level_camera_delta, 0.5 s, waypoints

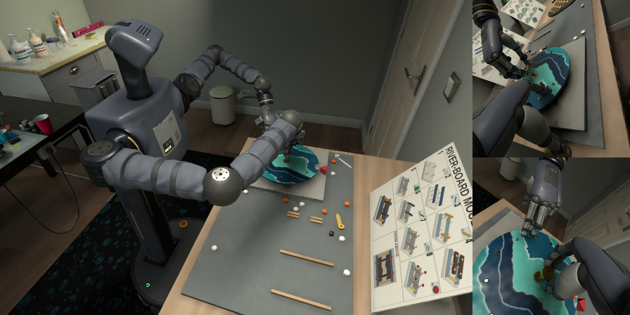R 161 639 793, 0 100 -1, 32 1 95, 21, tips 15 28 124, 24 64 126, 6 65 126, -10 42 58, -21 41 52. L 100 678 941, 2 100 -9, -21 9 97, 96, tips 15 12 123, 24 -105 125, 6 -106 125, -10 -40 66, -21 -39 60. Base. Camera 742, -3 64 77, 100 5 0

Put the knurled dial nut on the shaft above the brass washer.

R500528500500500500485t500507499i499498499m500496499r500500502l500500501 L500505500501500500500t500499501i500500500m500500500r500500500l500500500 B500500500
